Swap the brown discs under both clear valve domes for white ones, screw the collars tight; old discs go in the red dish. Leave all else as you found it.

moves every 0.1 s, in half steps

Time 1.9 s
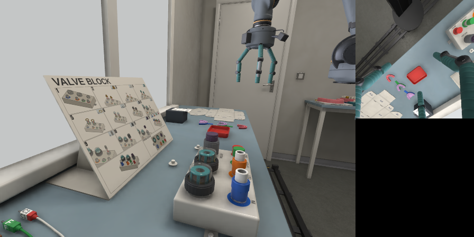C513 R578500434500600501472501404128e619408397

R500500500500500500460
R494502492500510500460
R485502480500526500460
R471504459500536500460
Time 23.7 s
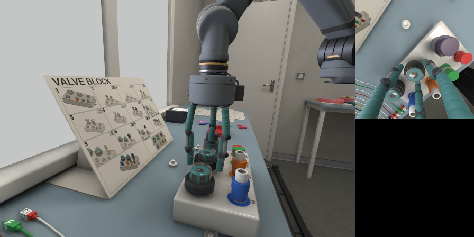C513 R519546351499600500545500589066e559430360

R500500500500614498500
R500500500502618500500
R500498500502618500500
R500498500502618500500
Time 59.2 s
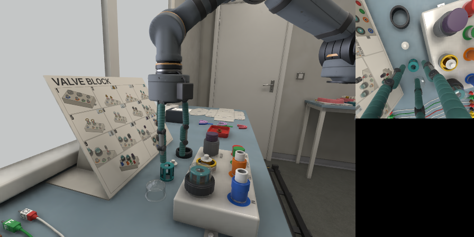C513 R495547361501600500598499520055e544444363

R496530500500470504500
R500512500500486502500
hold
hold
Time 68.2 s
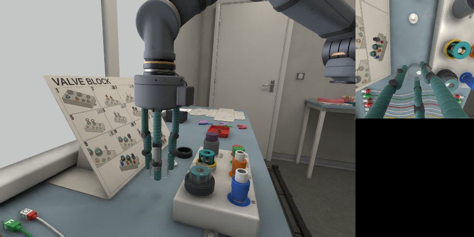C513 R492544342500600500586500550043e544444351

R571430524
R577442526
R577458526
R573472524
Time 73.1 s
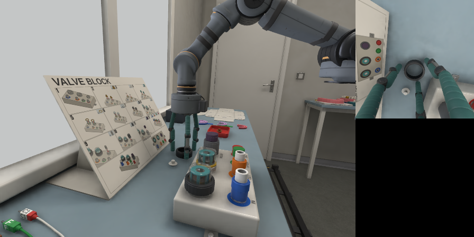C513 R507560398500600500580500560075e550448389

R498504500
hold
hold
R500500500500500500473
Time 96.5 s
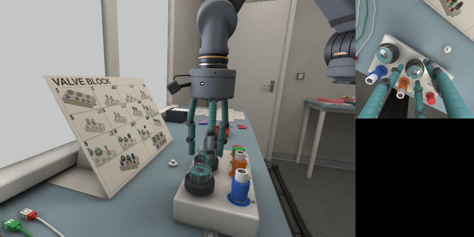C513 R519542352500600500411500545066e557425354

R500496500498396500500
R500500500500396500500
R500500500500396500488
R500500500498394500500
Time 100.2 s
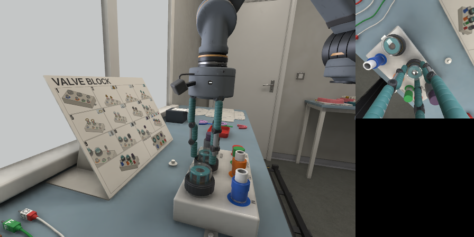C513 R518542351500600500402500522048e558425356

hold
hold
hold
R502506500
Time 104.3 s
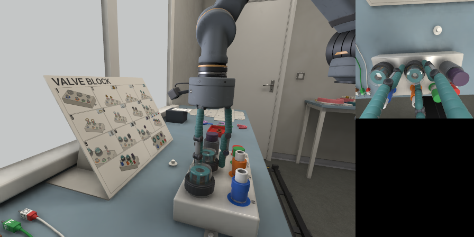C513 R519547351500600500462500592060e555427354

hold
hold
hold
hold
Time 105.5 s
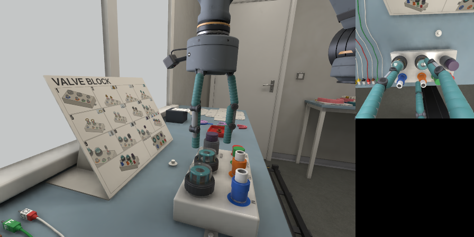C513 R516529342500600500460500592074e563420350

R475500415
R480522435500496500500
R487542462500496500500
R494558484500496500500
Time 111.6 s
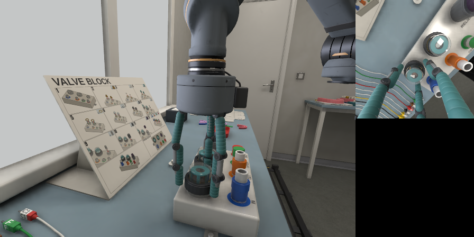C513 R512546330500600500557500582066e554434345

R500500500500618500500
R500500500500618500500
R500500500502618500500
R500502498502618500500
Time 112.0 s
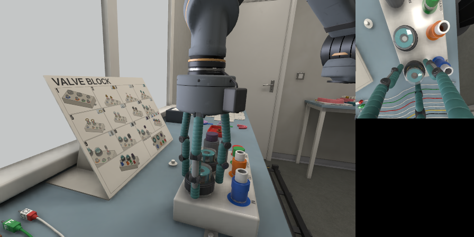C513 R512546330500600500600500509066e554434345

R500500500500618500500
R500500502500618500500
R500500502502618500500
R500500498502618500500
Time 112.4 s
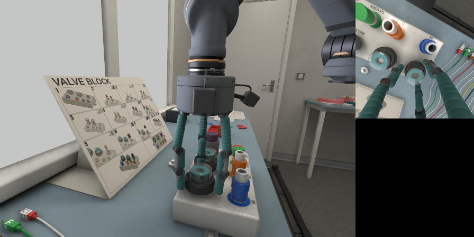C513 R512546330500600500571500429066e553434344

R498500498502616500500
R498500500500616500500
R500500502500618500500
R500500500502618500500
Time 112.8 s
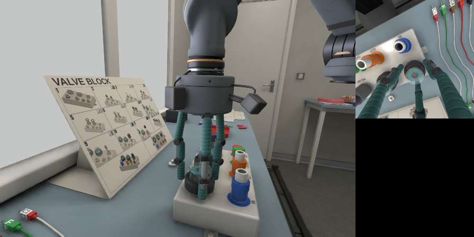C513 R512546330500600500492500400066e553433344

R500500498502618500500
R500500498502616500500
R500500500502616500500
R500500500502618500500
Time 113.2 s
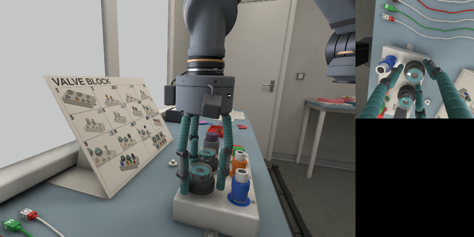C513 R512546330500600500419500442066e552432342

R500500500502618502500
R500500500502618502500
R500500500500610500500
R500500500500570500500
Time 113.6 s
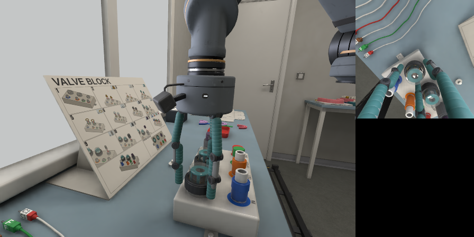C513 R512546330500600500402500519066e552431341

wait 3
R500500500
hold
hold
R500502500
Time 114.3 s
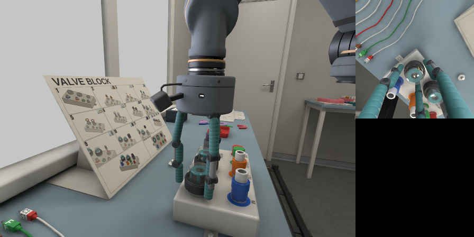C513 R512546330500600500403500523066e552431341

hold
hold
hold
R500500500500500500482
hold
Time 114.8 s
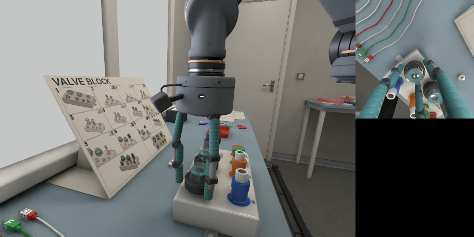C513 R512547330500600500403500523064e552431341

hold
R500500500500492500500
R500500500500454500500
R500500500498416500500
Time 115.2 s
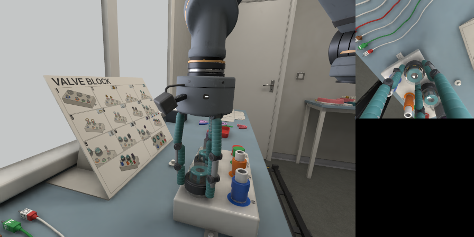C513 R512547330500600500400500501058e552432341

R500500500498398500500
R500500500498394500500
R500500500498394500500
R500500500498394500500
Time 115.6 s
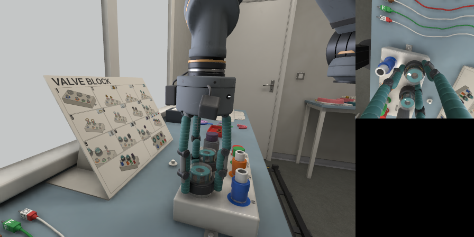C513 R512546330500600501428500430057e552432342

R500500500498394500500
R500500500498394498500
R500500500498394498500
R500500500498394498500
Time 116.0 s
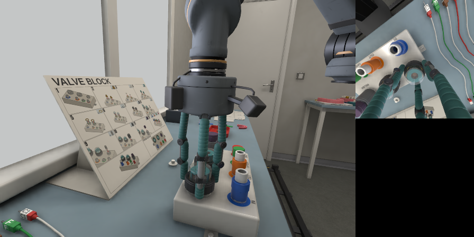C513 R512546330499600501499501400057e553433342

R500500500498394498500
R500500500498394498500
R500500500498394496500
R500500502498394496500
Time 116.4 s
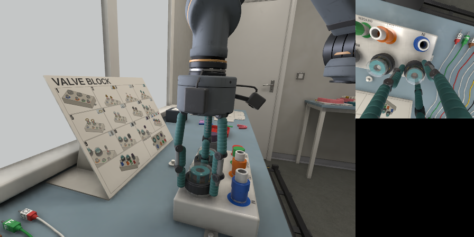C513 R512546330499600500570501429057e553433344

R500500502500394498500
R500500502500394498500
R500500502500394498500
R500500502500394498500
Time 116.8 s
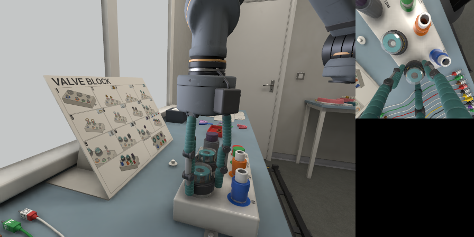C513 R512546330499600500600501499057e554434344

R500500502500394498500
R500500502500394498500
R500500502500394498500
R500500502498392500500
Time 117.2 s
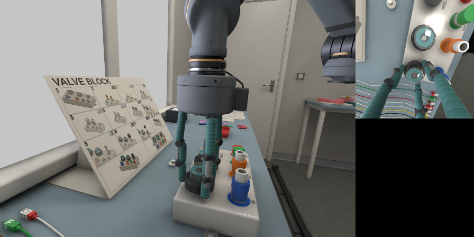C513 R512546330499600500571500570057e554434345

R500500502498392500500
R500500500500402498500
R500500500500438498500
hold
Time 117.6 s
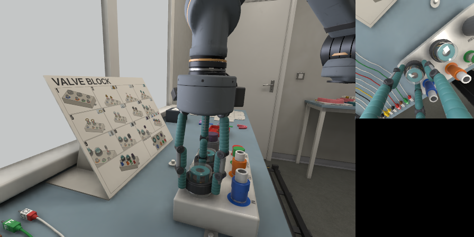C513 R512546330499600500522500598057e554435345

R500500500500496498500
hold
hold
R500500500500500498510
R500500500500500498509
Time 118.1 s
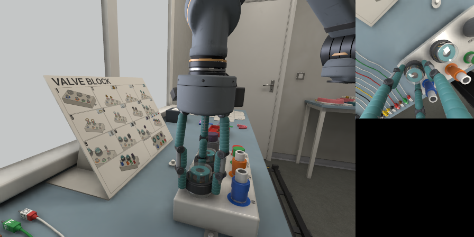C513 R512546330499600500521500598059e554435345

hold
hold
R500500500500508500500
R500500500500548500500
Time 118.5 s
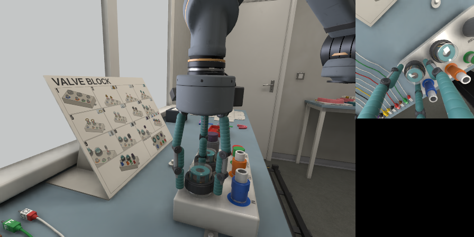C513 R512546330500600500523500597066e554435345

R500500500500590500500
R500500500500612500500
R500500500502616500500
R500500500502616500500e502502500
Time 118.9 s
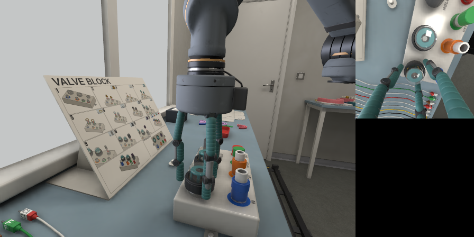C513 R512546330500600500583500555066e554434345

R500500500502616500500
R500500502500616500500
R500500500500614500500
R500500498502614500500
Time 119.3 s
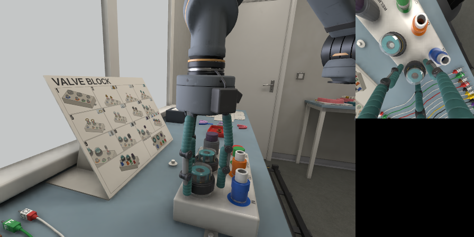C513 R512546330500600500596500473066e554434345

R500500498502616500500
R500500500502616500500
R500500502500616500500
R500498502500616500500
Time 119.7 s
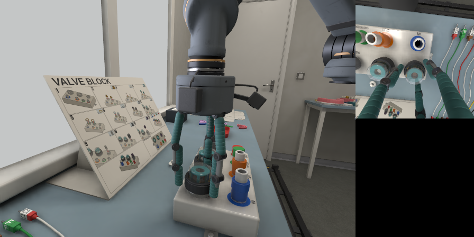C513 R512546330500600500543500410066e553433344

R500500500502616500500
R500500498502614500500
R500500498502614500500
R500500500502616500500
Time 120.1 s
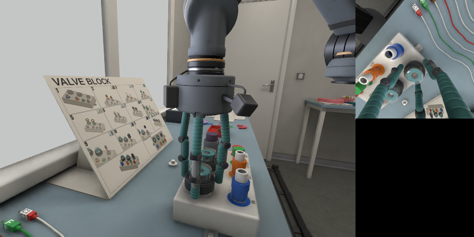C513 R512546330500600500460500408066e553433343

R500500500502616500500
R500500500500616502500
R500500500500616502500
R500498500502616500500
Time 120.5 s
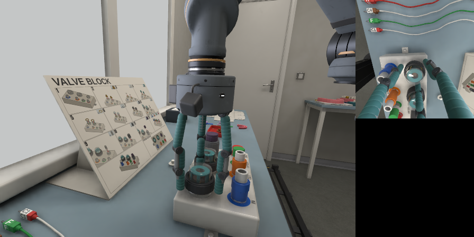C513 R512546330500600499404499470066e552432342

R502500500502608498500
R500500498502568500500
R500500500
hold
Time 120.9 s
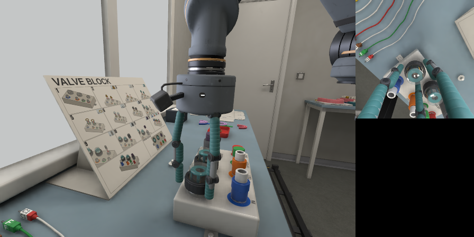C513 R512546330500600500402500522066e552431340

R500500502500500500500
R500500500500500500482
hold
R500500500500498500500
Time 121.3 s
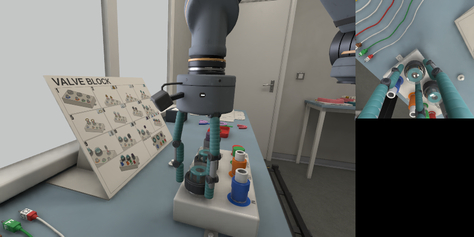C513 R512546330500600500402500522062e552431340

hold
R500500500500492500500
R500500500498454500500
R500500500498416500500
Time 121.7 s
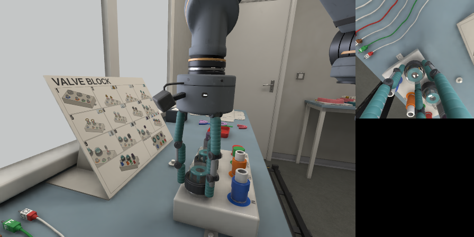C513 R512546330500600500400500508058e552431341

R500500500498398500500
R500500500498394500500
R500500500498394500500
R500500500498394500500
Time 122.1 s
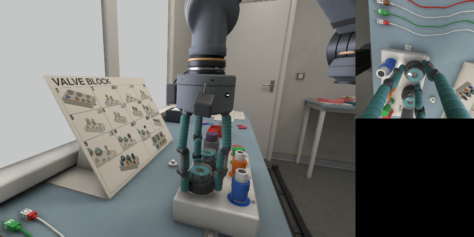C513 R512546330500600501423500436057e553432342

R500500500498394500500
R500500500498394498500
R500500500498394498500
R500500500498394498500
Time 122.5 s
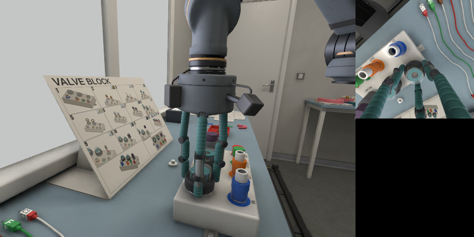C513 R512546330499600501491501400057e553432342

R500500500498394498500
R500500500498394498500
R500500500498394498500
R502500500498394496500
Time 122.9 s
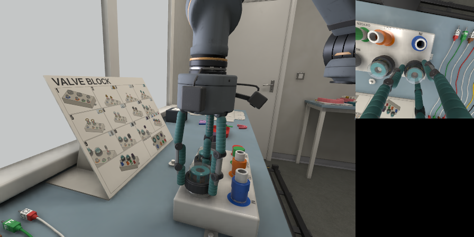C513 R512546330499600501564501423057e554433343

R502500500498394496500
R502500500498394496500
R502502500498394498500
R502502500500394498500
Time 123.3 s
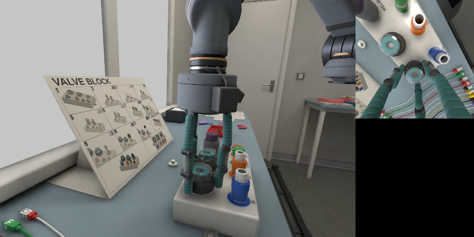C513 R512546330499600500600501491057e554433344

R500502500500394498500
R500502500500394498500
R500502500500392498500
R500502500500392498500
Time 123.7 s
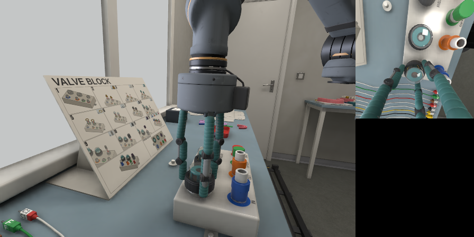C513 R512546330499600500576501564057e554434345

R500502500500394498500
R500502500500402498500
R500502500500438498500
R500502500500476498500
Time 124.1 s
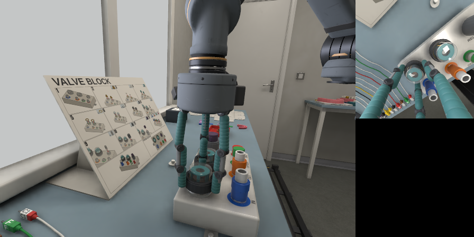C513 R512545330499600500521501598057e555434346

hold
hold
R500502500500500498510
R500502500500500498509
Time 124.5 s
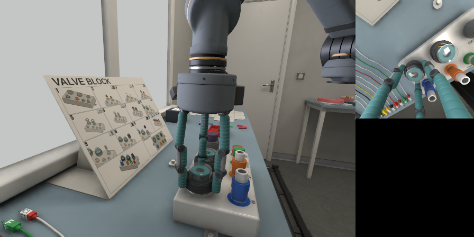C513 R512545330499600500519501598057e555434346

hold
hold
R500500500500508500500
R500500500502548500500
